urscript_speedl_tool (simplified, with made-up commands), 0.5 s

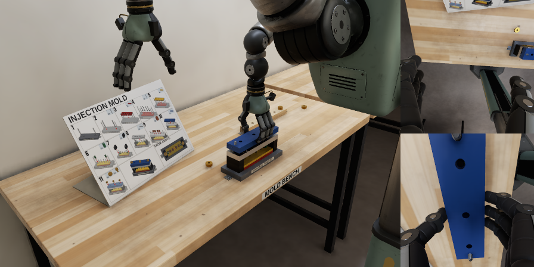R 168 538 1056, 1 100 -3, 69 -3 -73, 50, tips 0 -37 144, 23 31 146, 0 31 146, -23 31 147. L -138 243 813, 0 100 0, 73 0 69, 126, tips 0 76 145, 23 -74 147, 0 -74 147, -23 -74 147. Base. Camera 655, -2 45 89, 100 4 0

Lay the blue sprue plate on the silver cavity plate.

right: speedl(in_tool([0.001, 0.002, 0.004, 0.00, 0.00, 0.00]), a=5)
right: rq_move(184)
right: set_thumb([0.000, 0.000, 0.000])
right: set_index([0.000, 0.000, 0.000])
right: set_middle([0.000, 0.000, 0.000])
right: set_ring([0.000, 0.000, 0.000])
left: speedl(in_tool([0.000, 0.000, 0.000, 0.00, 0.00, 0.00]), a=5)
left: rq_move(0)
left: set_thumb([0.000, 0.000, 0.000])
left: set_index([0.000, 0.000, 0.000])
left: set_middle([0.000, 0.000, 0.000])
left: set_ring([0.000, 0.000, 0.000])
set_base([0.000, 0.000, 0.000])
